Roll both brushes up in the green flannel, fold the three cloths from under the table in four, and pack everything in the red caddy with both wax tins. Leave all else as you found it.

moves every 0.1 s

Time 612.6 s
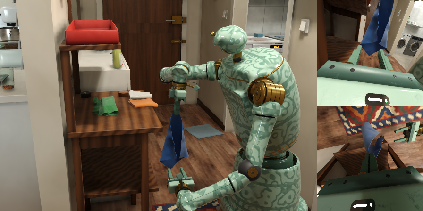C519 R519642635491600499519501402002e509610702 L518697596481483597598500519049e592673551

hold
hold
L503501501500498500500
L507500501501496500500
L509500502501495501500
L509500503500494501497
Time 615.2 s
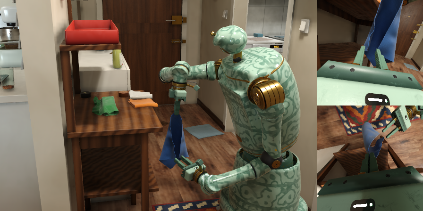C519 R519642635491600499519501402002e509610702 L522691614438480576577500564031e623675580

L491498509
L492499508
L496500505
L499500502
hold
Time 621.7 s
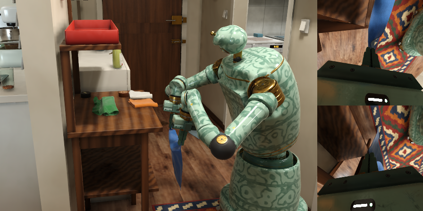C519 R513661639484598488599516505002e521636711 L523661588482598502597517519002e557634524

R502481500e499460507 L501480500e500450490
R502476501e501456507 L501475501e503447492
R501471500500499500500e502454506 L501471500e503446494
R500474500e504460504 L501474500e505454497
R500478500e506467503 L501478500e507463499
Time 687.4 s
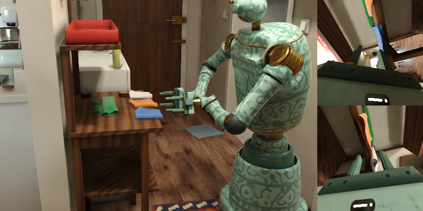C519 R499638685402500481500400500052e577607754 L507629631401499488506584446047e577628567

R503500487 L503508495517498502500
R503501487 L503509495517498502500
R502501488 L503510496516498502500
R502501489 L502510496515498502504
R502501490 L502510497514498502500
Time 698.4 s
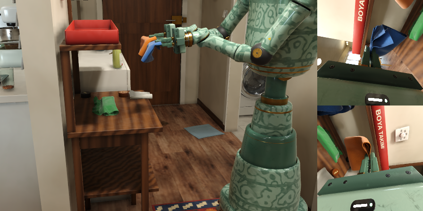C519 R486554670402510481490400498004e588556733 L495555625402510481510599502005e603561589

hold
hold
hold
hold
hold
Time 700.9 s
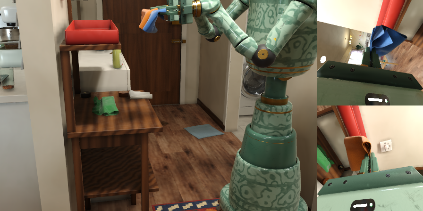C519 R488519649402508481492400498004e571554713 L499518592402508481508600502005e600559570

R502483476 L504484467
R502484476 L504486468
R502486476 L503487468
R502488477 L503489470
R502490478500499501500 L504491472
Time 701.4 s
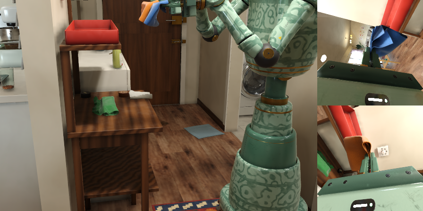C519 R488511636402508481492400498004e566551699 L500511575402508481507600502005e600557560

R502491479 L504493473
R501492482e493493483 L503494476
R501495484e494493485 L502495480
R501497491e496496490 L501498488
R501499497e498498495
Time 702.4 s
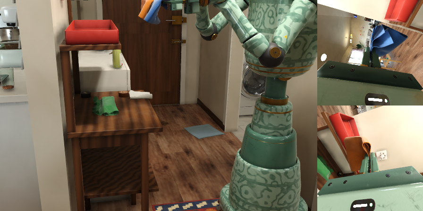C519 R489507628402507481493400498004e563549691 L501508564402508481507600502005e601556552

hold
L501501500
hold
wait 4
B501499500
B503498500
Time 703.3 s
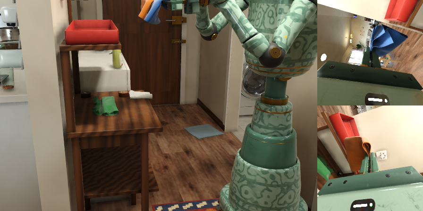C519 R489507628402507481493400498004e563549691 L502508564402508481507600502005e601556552

B506495500
B509492500
B512490500
B515488500
B518486500
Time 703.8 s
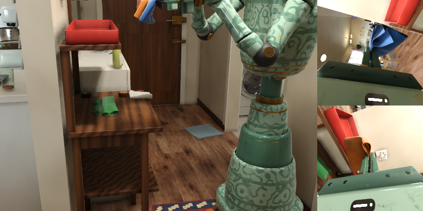C519 R483507631402507481493400498004e558549694 L496508567402508481507600502005e595556555

B521483500
B523482500
B525480500
B526479500
B528477500
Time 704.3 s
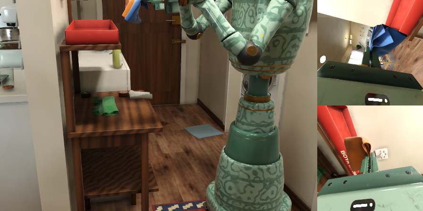C519 R469507638402507481493400498004e544549701 L482508574402508481507600502005e581556562

B529477500
B530476500
B530476500
B530475500
B530475500
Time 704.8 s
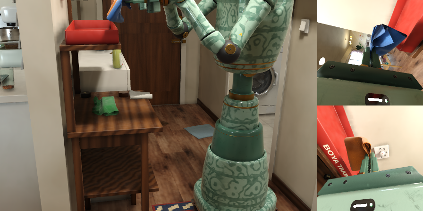C519 R453507646402507481493400498004e526549710 L466508582402508481507600502005e564556572

B529476500
B528477500
B527478500
B526479500
B524481500
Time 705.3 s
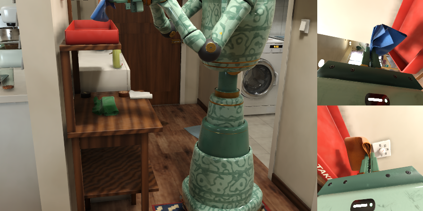C519 R435507656402507481493400498004e510549719 L448508592402508481507600502005e547556580

R501501500 B522482500
B520484500
B517486500
B515488500
B512491500
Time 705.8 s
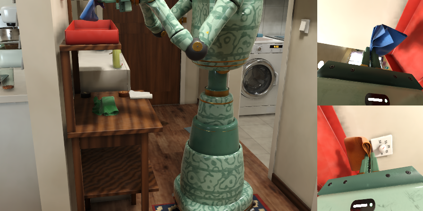C519 R423507662402507480493400498004e498549725 L436508598402508481508600502005e536556586

B508493500
B505496500
hold
hold
hold
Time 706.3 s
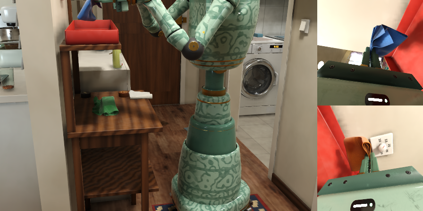C519 R421507664402507480493400498004e495549727 L433508599402508481507600502005e533556588

hold
hold
hold
hold
hold
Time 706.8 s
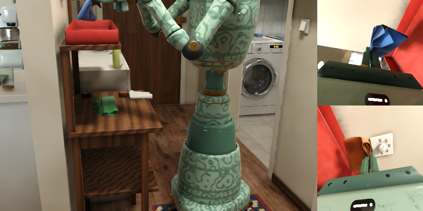C519 R421507663402507480493400498004e495549727 L434508599402508481507600502005e533556588

hold
R498501500500500498500 L497501500501500497500
R496502499501500495500 L494501500501500493500
R494502499502500493500 L492502500502500491500
R494503499502500492500 L491503499502500489500
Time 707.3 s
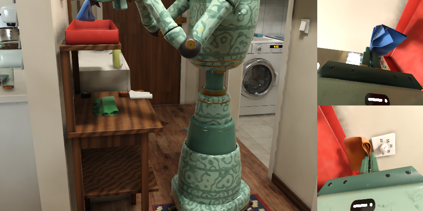C519 R420508663403512481489401498004e495548724 L432508599403514481514599503005e529553589

R494504499502500490500 L490504499502500488500
R494504498502500489500 L489504499502500487500
R493505498502500489500 L489505499503500486500
R492506498502500489500 L488506499503500485500
R492507498502500489500 L488507498503500484500
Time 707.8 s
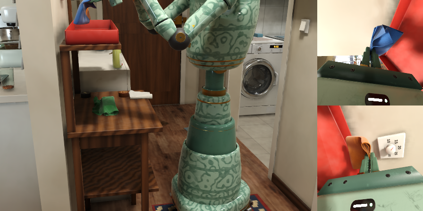C519 R415510662407532482469405494004e492544717 L425510599410539482538592508005e519546595

R492507498503500488500 L488507498503500484500
R492508498503500488500 L489508498503500484500
R493508498502500488500 L489509498503500484500
R493509499502500488500 L489510498503500485500
R493510499503500488500 L490510499503500485500
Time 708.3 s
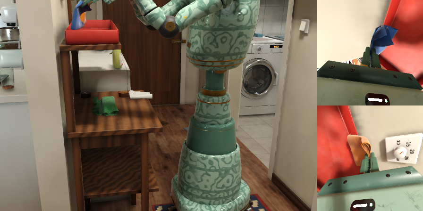C519 R411514661416551483449414490004e490538709 L419514597424564485562577512005e508534601

R494511499503500489500 L491511499503500486500
R495512499502500490500 L491511498503500486500
R495512499502500491500 L492512498503500487500
R495511499502500491500 L493511499502500489500
R496509499501500492500 L494510499502500491500
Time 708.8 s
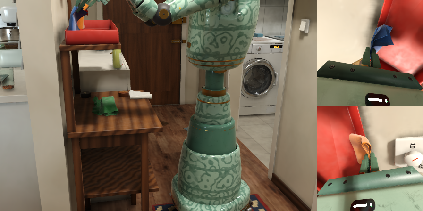C519 R408519661427567486435425487004e488532704 L414520597442581489579559515005e502522603

R498508499501500494500 L495508499501500492500
L498505500501500495500
R500502500 L500502500
hold
hold
hold
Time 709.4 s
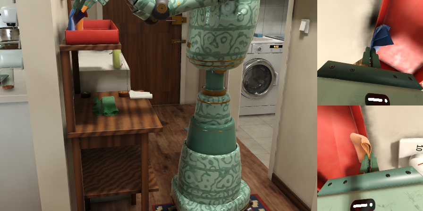C519 R407521661430570486431429486004e488530703 L413522596448585490583553516005e501517603

R501501501500500499500
hold
R501501500 L500500501
hold
hold
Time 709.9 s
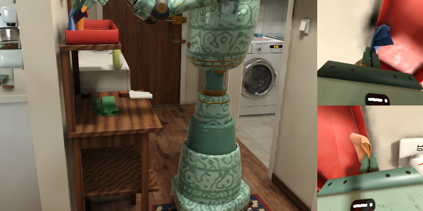C519 R407521661431571486430430486004e488530703 L412522596448585490583553516005e501517603

L501500500
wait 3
R498501500
R494501500 L500501500
R493500499 L500502500
R493500499 L500502500500500499500
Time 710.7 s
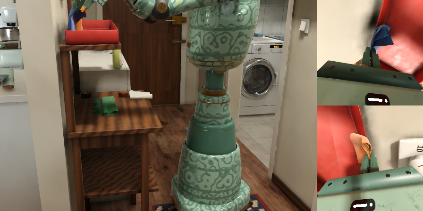C519 R405521661431571486430430486004e487528703 L412522596448585490583553516005e500517603

R494501499 L500502500
R495502499
R496501499500500499500 L500502501500500499500
R497501499 L501503501
R499501499501500498500
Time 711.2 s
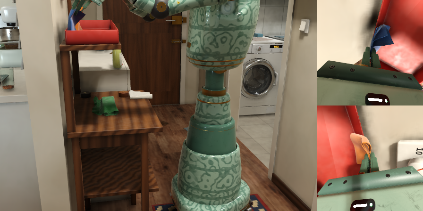C519 R402522660432572486430430486004e485526704 L412522596449586490584552516005e500516604

R501502500501500498500 L502503500500500499500
R504503501501500497500 L505503500
R506504502501500496500 L508504501500500499500
R507505502501500495500 L510505502500500498500
R508506502501500495500 L511504503501500498500
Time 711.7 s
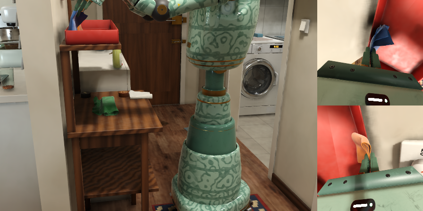C519 R403523660435575488426434485004e486525702 L414524597450586490585551516005e501519604

R510506502501500495500 L511505503501500498500
R510506502501500495500 L511505502
R510506502501500495500 L511506502500500498500
R509507502501501495500 L511507502
R510507502501501495500e502501498 L510507502500500498500
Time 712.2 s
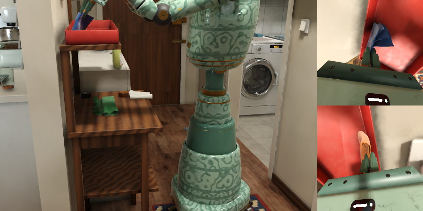C519 R408526661443581489420442485004e487526699 L420526598453588491586548517005e503524607

R510507502501500495500e500501501 L510507502500500498500
R510507503501500495500e500501501 L510507502501500498500
R510507503501500495500e501501500 L510508502501500498500
R509508502501500496500 L510508502
R509509501501500496500 L510509502500500499500
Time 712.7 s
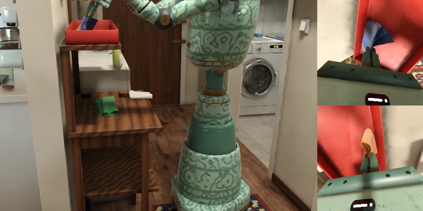C519 R413529662449585490416448484004e488527700 L425529599455589492587546517005e504528610

R508509501501500497500 L509509502500500499500
R508509501501500497500e502504501 L508510501
R507509502501500497500e500504504 L507509501500500499500
R506509502500500497500e501504503 L506510502500500498500
R505509501500500497500e502503501 L506509502
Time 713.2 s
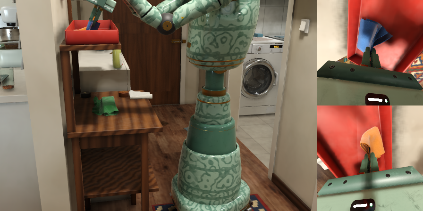C519 R416533663453588492413453483004e489530700 L429534599456590492588545517005e507533612

R505509501 L505509501
R505509501501500498500 L504509501
R504509501 L504508500500500499500
R503509500 L503508500
R503508501500500499500 L503508501
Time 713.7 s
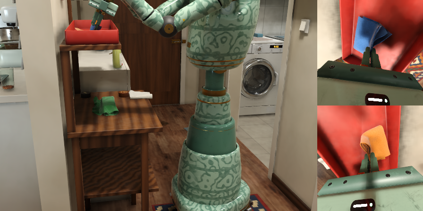C519 R419538663456590492412456483004e491533701 L431538600458590492589543517005e509536612

R503507501 L503508501
R502507500500500498500 L502507501
R502507500 L502506500
R501506500 L501505500501500499500
L501504500
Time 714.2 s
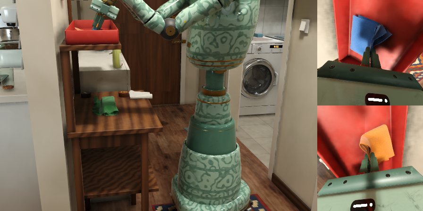C519 R419541663458590492411457483004e491534701 L432541600458591492589542517005e510538612

hold
hold
hold
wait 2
R501501501500500500514 L501501500500500500518
R503502501 L503501501
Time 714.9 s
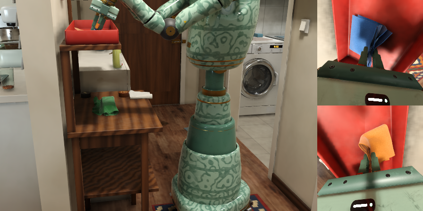C519 R419541664458590492411457483009e491534701 L432542600459591492589542517015e510538612

R506502501500499500518 L505502502499499500513
R507502501500499499500 L506502502
R507502502 L506501501
R506501502500500499507 L506501501500500499506
R506501501 L506501501
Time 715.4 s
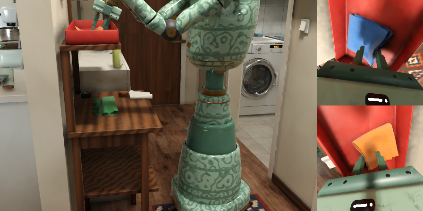C519 R422542664459591492411458482034e493536700 L434542601459591491589542518034e511540614

R506501501500500499506 L507501501500500499506
R507501501 L507501501
R507501502e501502499 L506501501
Re500501501 L504501501
hold
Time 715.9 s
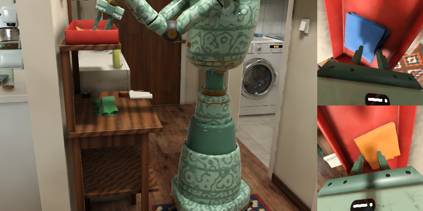C519 R425542665460591492411459482040e495538699 L437542601460591491589541517040e512541617

hold
hold
hold
R501500500
L500500500e499500488
Le500501475
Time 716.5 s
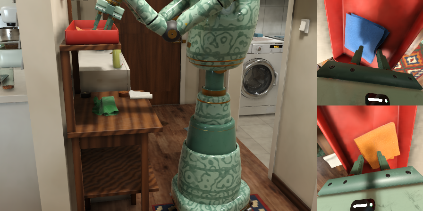C519 R425542665460591492410459482040e495538699 L437542601460591491589541518040e512541615

Le501500467
L500500500e501497464
L500500501501501500500e502494461
Le502490458
Le503486456
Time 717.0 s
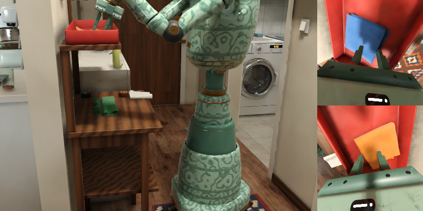C519 R425542665460591492411459482040e495538699 L437542601460591491590541517040e513540596

Le503481456
Le503477458
L501500501e502473461
Le502470465
L500500501e502468469
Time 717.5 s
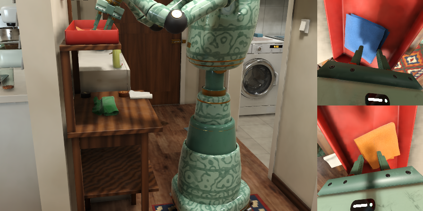C519 R425542665460591492411459482040e495538699 L437542601460591491590541518040e515528576

Le502466473
Le502465476
Re496498504 Le502469482
Re489496515
R500501500e483493525
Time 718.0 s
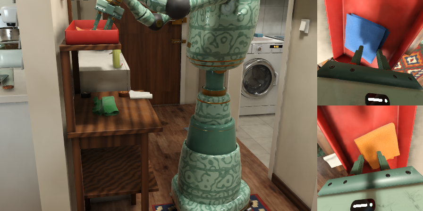C519 R425542665460591492411459482040e493538702 L437542601460591491590541518040e516514566

Re480490530
R501501500e479486532
Re479482533
R501501499e480478532
R501502500500499499500e481474530
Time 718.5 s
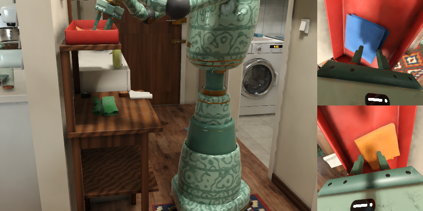C519 R425542664460591492411459483040e483530718 L437542601460591492590541518040e516514566

R501502500e482471528
Re484468526
R501501500e486466523
R501497501e490470517 L501497500
R501490501500500499500e494478506 L501491500
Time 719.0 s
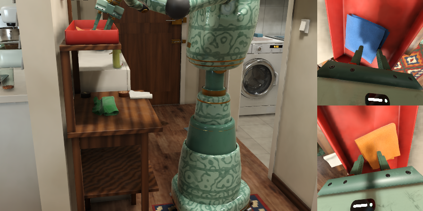C519 R425541665460591492410459482040e476515731 L437541601460591492590541517040e516514566

R501483500 L501484500500500499500
R502479499501500499500 L501481500501500498500
R502478501501500498500 L502479500
R503477503e496478502 L503478500501500498500
R505479507500500497500e496477505 L506478500501500497500
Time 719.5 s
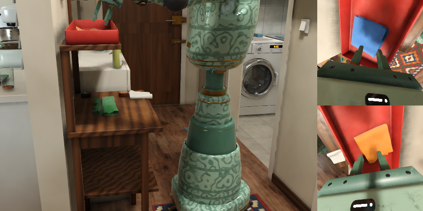C519 R426529665462592493409462482040e474506730 L438530601463593493591538518040e514507566

R506481512501500497500 L509480500501500497500
R507483515501500497500 L511482500500501497500
R508487515 L512486500
R506492512500500498500 L509490500500500498500
R503497506 L505496500
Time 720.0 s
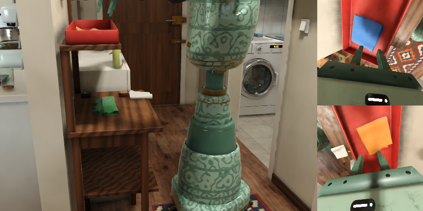C519 R429522672466594494408466482040e473499736 L443522601467594494592534518040e514500564

hold
hold
hold
R510501506500500499500 L505501500
R519501512501500498500 L510501499
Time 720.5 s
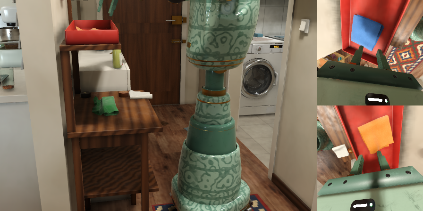C519 R431522673467594494407467482040e473499738 L444522601467594494592534518040e514499564

R524501516501500497500 L514501498500500499500
R526502516501500497503 L516501498501500498500
R527503517501500497500 L516501498501500498500
R528505518501500496500 L516502498500500498500
R528506518501500495500e505497522 L517502498500500498500
